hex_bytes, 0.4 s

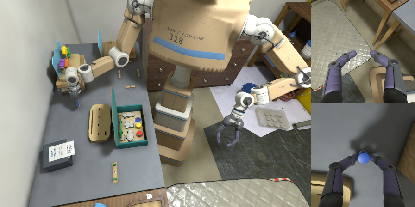R -433 899 653, -17 98 -4, -25 0 97, 20, tips 0 -17 146, 0 20 147. L 397 795 368, -27 76 -59, -91 0 41, 33, tips 0 25 146, 0 -25 147. Base. Camera 926, 5 80 60, 100 -7 0

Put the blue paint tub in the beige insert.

813808757800800800F4E800800800800800800800800800800800800BD9800800800800800800800800800
